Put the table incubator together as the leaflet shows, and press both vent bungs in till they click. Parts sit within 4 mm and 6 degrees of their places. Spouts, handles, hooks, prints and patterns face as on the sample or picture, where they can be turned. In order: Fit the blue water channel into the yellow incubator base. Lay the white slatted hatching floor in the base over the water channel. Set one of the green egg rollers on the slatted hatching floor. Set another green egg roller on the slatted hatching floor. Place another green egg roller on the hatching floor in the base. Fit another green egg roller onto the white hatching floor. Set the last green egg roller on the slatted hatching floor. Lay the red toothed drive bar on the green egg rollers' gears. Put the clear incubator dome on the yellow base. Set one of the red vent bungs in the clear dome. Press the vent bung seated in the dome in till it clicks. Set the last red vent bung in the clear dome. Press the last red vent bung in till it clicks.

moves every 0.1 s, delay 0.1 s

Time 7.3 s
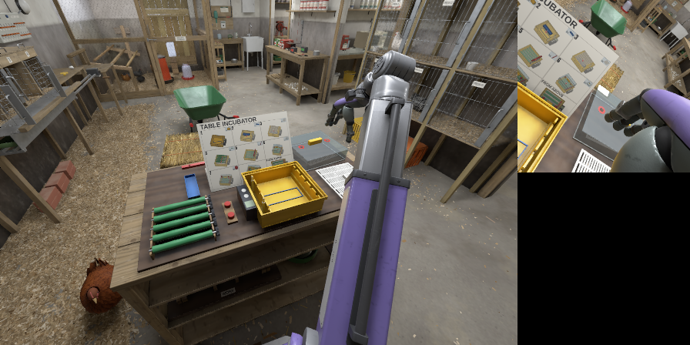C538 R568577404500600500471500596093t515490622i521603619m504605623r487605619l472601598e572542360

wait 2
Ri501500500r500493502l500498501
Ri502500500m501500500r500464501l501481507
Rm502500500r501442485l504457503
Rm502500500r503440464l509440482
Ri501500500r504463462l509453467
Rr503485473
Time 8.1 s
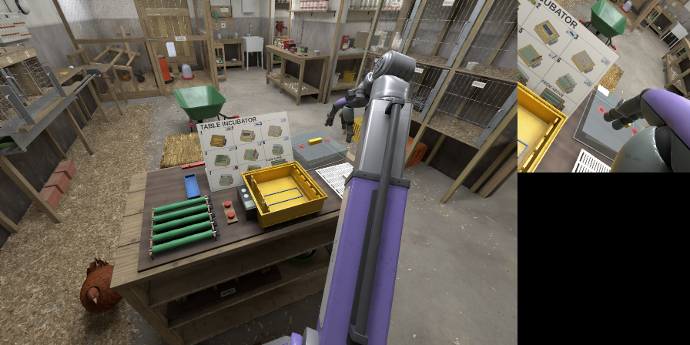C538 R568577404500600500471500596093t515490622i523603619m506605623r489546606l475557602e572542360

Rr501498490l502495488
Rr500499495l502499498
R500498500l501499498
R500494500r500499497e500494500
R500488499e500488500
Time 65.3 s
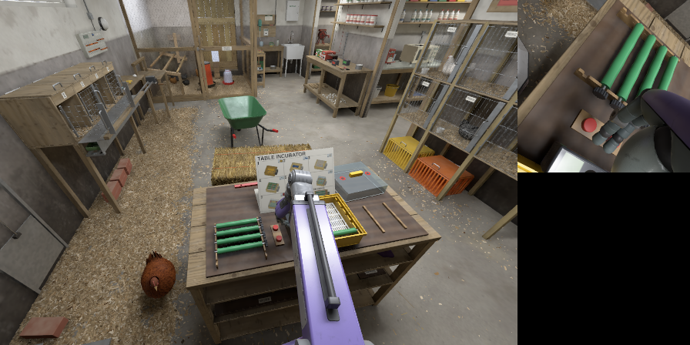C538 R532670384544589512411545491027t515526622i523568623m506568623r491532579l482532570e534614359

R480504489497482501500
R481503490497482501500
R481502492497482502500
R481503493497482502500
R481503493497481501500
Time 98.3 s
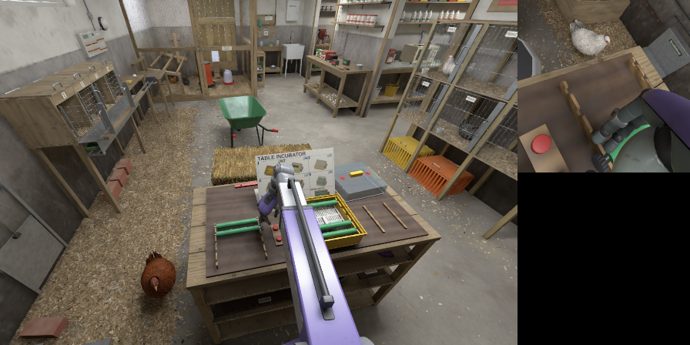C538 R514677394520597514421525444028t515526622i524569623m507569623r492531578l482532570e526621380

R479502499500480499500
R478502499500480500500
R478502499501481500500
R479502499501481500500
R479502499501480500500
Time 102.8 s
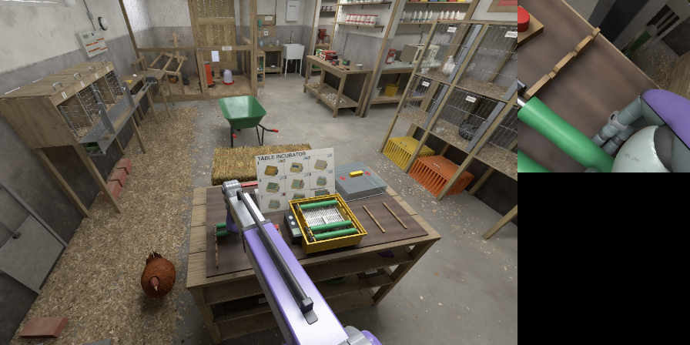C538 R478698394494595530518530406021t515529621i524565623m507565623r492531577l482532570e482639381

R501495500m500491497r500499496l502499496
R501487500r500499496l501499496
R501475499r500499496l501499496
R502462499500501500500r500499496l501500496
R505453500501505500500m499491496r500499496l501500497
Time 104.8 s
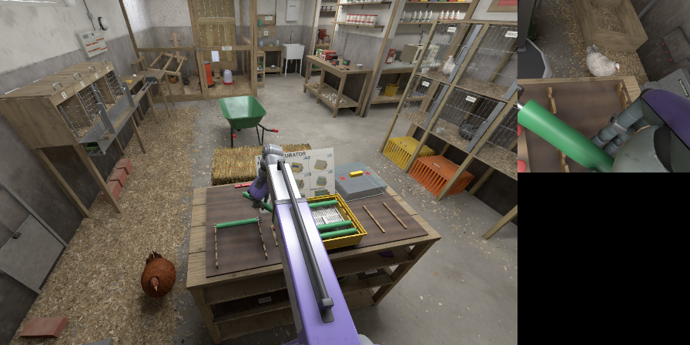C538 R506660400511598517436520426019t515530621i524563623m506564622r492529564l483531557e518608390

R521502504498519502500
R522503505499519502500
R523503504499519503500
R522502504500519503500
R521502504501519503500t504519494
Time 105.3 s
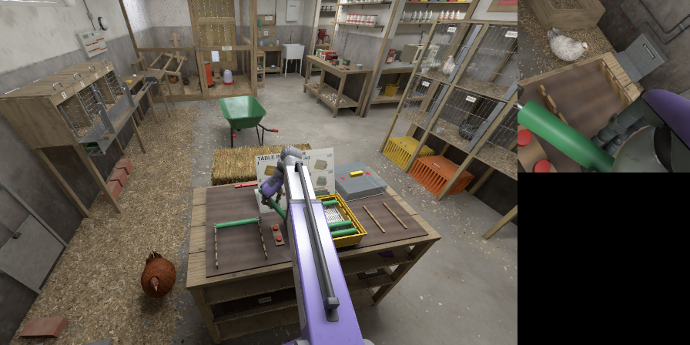C538 R517662402511599509413514453019t515530621i524563623m506564622r492529564l483531557e534610389

R521503504501519503500
R521503503501519503500
R522503503501519503500
R522503503501519503500
R522503504501519503500
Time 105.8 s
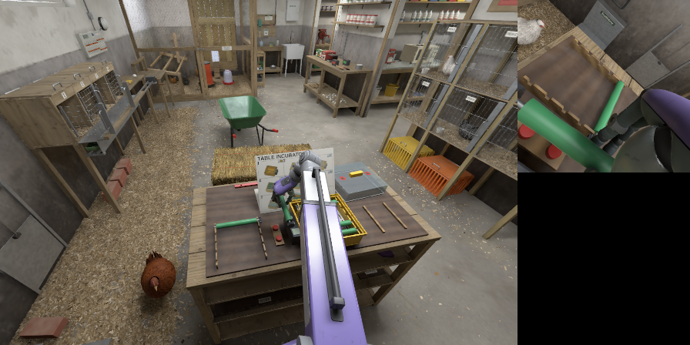C538 R528664404508599506401509486019t515529622i524563623m506564622r492529564l483531557e548613384

R521503504501519503500
R521503504500519503500
R521503504500519503500t502520493m500493498
R522503504500519503500
R522503503500519503500
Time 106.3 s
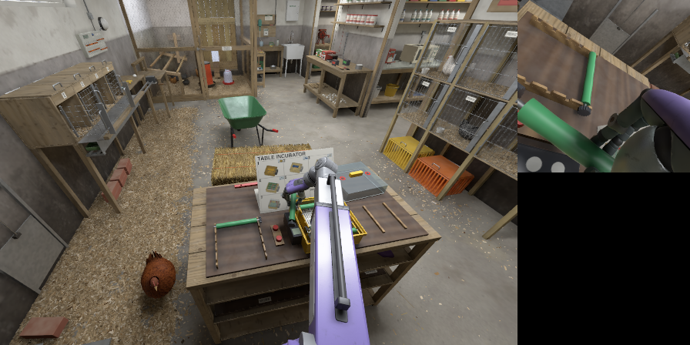C538 R539666407504600504402503521019t515529622i524563623m506564622r492529564l483531557e559616378

R521503503500519503500
R521504504500519503500m499491497
R522504504500519503500
R522504504501519502500
R521503503501519502500
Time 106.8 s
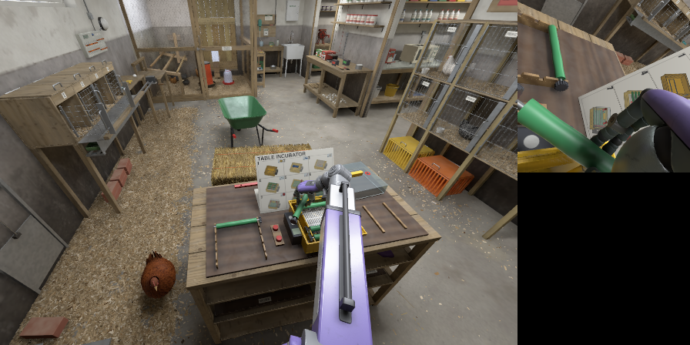C538 R550668409499600503416498554019t515530622i524563623m507564623r492529564l483531557e569619372

R521504503501520502500
R521504503501520502500
R521504504501519502500
R521504504502519501500
R521505503503519501500
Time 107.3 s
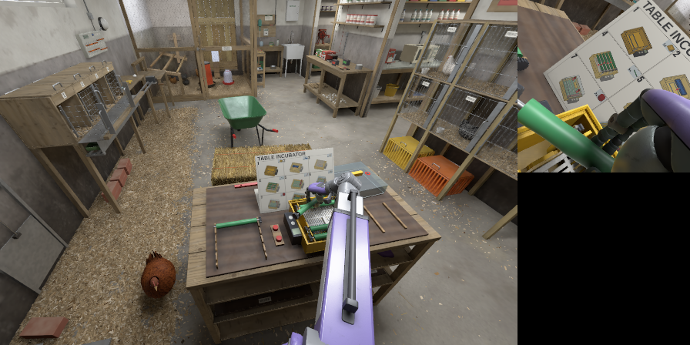C538 R561671411496600505440493580019t515530622i524563623m507564623r492529564l483531557e574622365

R521506503503520501500
R520506503502519500500
R519507503502518500500
R515507502502515500500
R510507501502510500500t504519493m499492496
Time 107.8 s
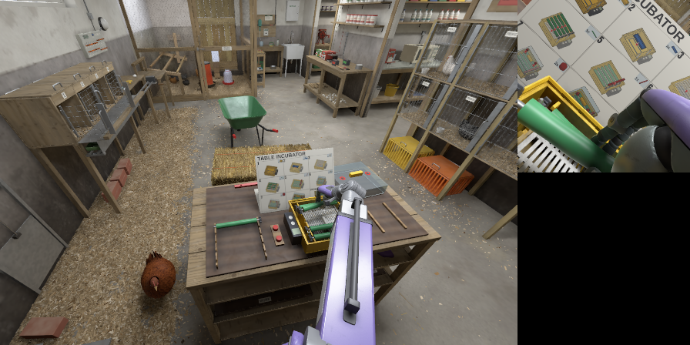C538 R571674413496599510468490594019t515530622i524563623m507564623r492529564l483531557e576626360

R506505501501505499500
R502502500501502500500
hold
hold
R500499500500500499500
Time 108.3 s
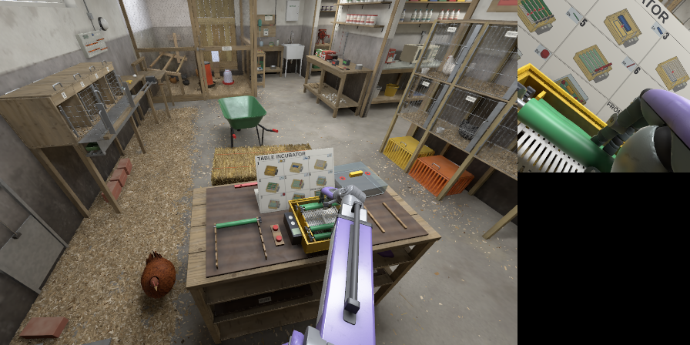C538 R575677414497599513481487597019t515529622i524563623m506564622r492529564l483531557e576629358

hold
hold
R500507500499500501500
R500515501499501502500
R500521501499501502500
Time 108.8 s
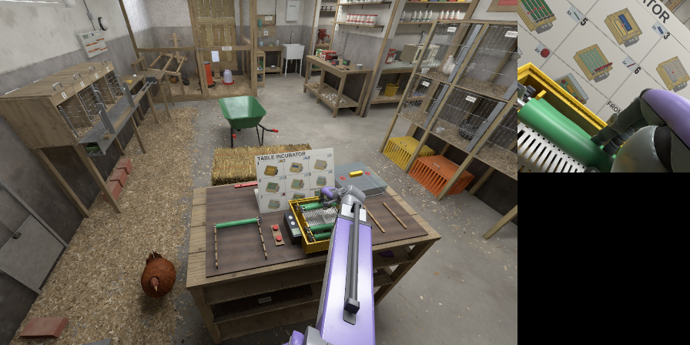C538 R575678414497599512481488597019t515529622i524563623m506564622r492529564l483531557e576629359

R499522500
R500518500
R500513500
R500506499
hold
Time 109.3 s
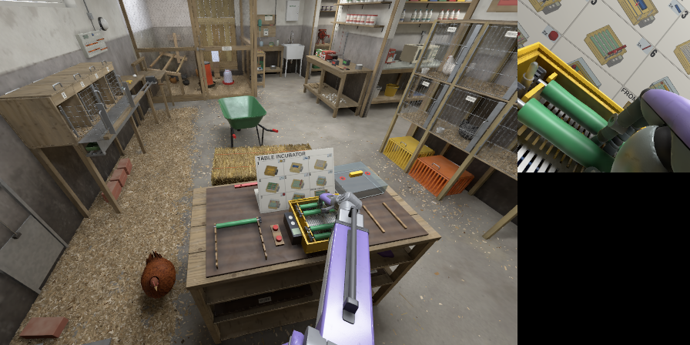C538 R575688415496599511482488598019t515529622i524563623m506564622r492529564l483531557e576637360

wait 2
Rt501510497i499495499m500496499r500500499
R500500500t500501500i500501500m500501500r500499500l500500499
Rt500499500r499500500l499500500
Rr500501500l500500501
Rt500499500i500501500m500501500r500501500l500500501
R500498499l501500500
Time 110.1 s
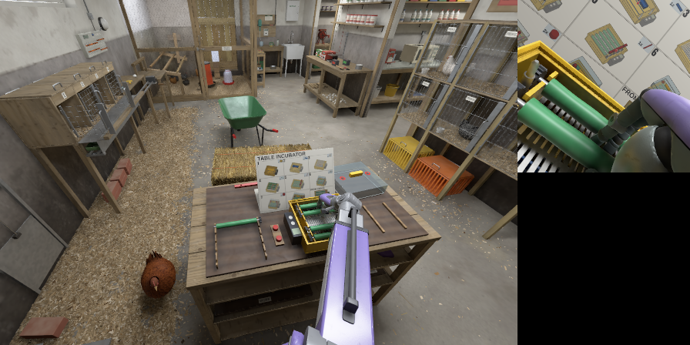C538 R575688415496599511482488598023t515528622i524565623m506565622r492529564l482531557e576638360

R500492499t500498500i500503500m500503500
R500484498499499499500i500502500m500502500
R498476498498498499500i500502500m500501500r500500502l500500502
R495472499498496499500t500501500i500502500r499500507l500500508
R489474499498491500500t500501500r499501506l500499508
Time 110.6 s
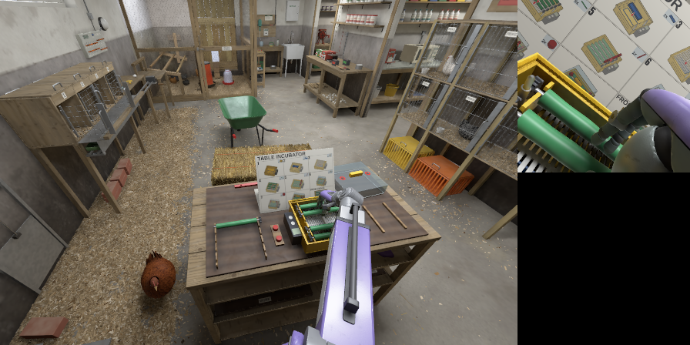C538 R575682414497599510481490598027t515526622i524567623m506568622r492529565l483531557e576632360

R484481499498486500500m500501500l500500505
R481488499498482499500r500501503l500500502
R480492498498481499500r500501503l500501502
R479494498498481499500r500501503l500501502
R479496498497481499500r500501503l500501502
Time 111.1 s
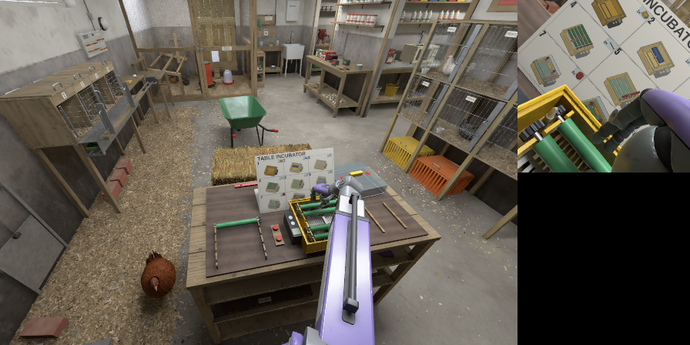C538 R567673414497600505457494590027t515527622i524569623m506569623r492531573l482531564e575624364

R479498498497481499500r500500504l500501506
R479500498498481499500l500501505
R478500498498480499500
R479501498498481499500
R479501498498481499500
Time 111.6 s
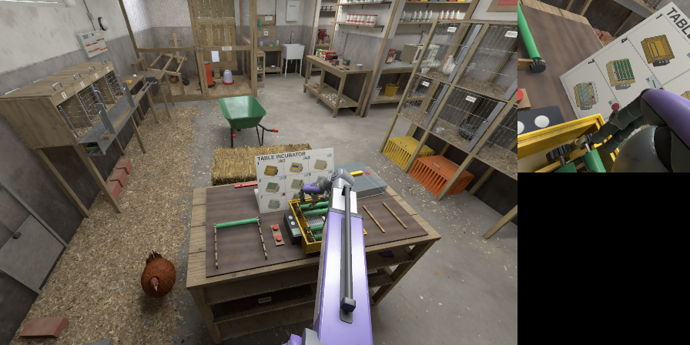C538 R554672412499600500426499567027t515527622i524569623m506569623r492531579l482532570e571622372

R478502498499481498500
R478502498499481498500
R479503497499481498500
R479503498498481498500
R479503498499481498500
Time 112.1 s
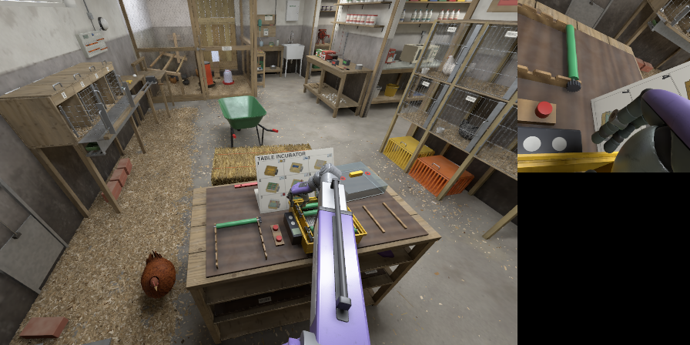C538 R544674411503600498409503540027t515527622i524569623m506569623r492531579l482532570e564622380

R479503498499481498500
R478504497499481498500
R479504497500481498500
R479504497500481498500
R479504497500481498500
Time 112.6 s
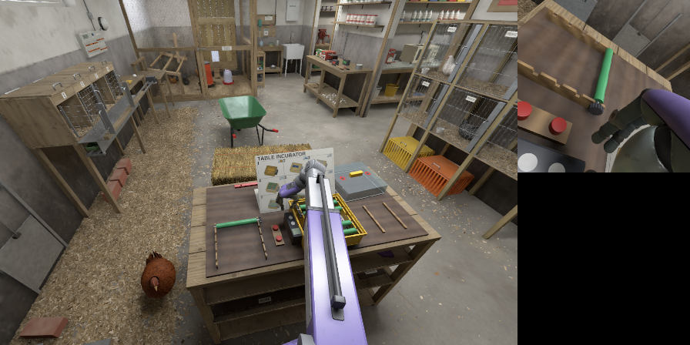C538 R533676410508600499401508506027t515527622i524569623m506569623r492531579l482532570e553623388

R479504497500481498500
R479503497500481498500
R478503497500481498500
R479504497501482498500
R479504497501481498500
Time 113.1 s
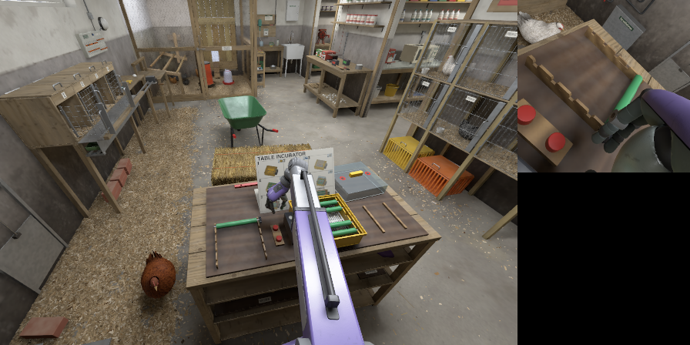C538 R520679409512599503406513468027t515527622i524569623m506569623r492531579l482532570e540624395

R479504497501481498500
R479504497501481498500
R479504496502481498500
R480503496502481498500
R479503497501481499500
